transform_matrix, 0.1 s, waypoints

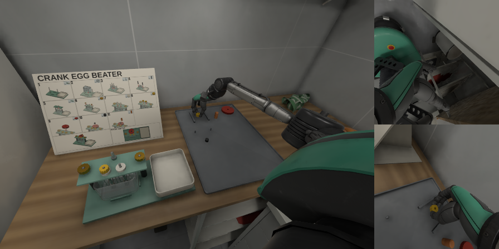R 589 -466 900, -1 -1 -100, 98 19 -1, 13, tips 15 32 125, 24 60 126, 6 60 126, -10 40 63, -21 39 57. L 276 230 694, 37 -91 18, -12 15 98, 96, tips 15 12 123, 21 -106 124, 4 -106 125, -13 -107 122, -28 -104 102. Base. Head -34 36. Camera 110 -50 1351, 62 -45 -64, -56 -83 5
right matrix: -0.188 0.982 -0.008 0.589 0.982 0.187 -0.010 -0.466 -0.008 -0.010 -1.000 0.900; gripper: 0.013; thumb: 0.015 0.032 0.125; index: 0.024 0.060 0.126; middle: 0.006 0.060 0.126; ring: -0.010 0.040 0.063; little: -0.021 0.039 0.057
left matrix: 0.922 -0.117 0.370 0.276 0.385 0.150 -0.911 0.230 0.051 0.982 0.183 0.694; gripper: 0.096; thumb: 0.015 0.012 0.123; index: 0.021 -0.106 0.124; middle: 0.004 -0.106 0.125; ring: -0.013 -0.107 0.122; little: -0.028 -0.104 0.102
base: 0.000 0.000 0.000
head: -0.592 0.630

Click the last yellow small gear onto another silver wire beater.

right matrix: -0.194 0.981 -0.008 0.544 0.981 0.194 -0.008 -0.355 -0.006 -0.010 -1.000 0.937; gripper: 0.000; thumb: 0.017 0.055 0.117; index: 0.022 0.050 0.122; middle: 0.005 0.049 0.120; ring: -0.010 0.040 0.059; little: -0.021 0.040 0.053
left matrix: 0.924 -0.125 0.362 0.275 0.378 0.157 -0.912 0.231 0.058 0.980 0.192 0.693
head: -0.589 0.623
